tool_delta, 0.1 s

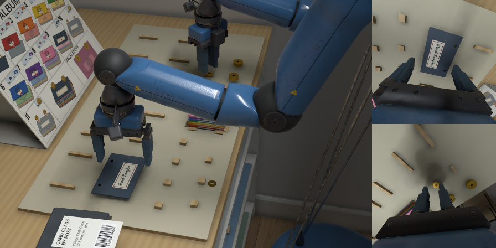R 37 866 1378, 0 100 0, 73 0 68, 26. L -152 856 1004, 1 100 0, -99 1 16, 94. Base. Camera 918, -1 61 79, 100 2 0

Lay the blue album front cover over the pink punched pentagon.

R500500500 L514510512499501509499 B500500500
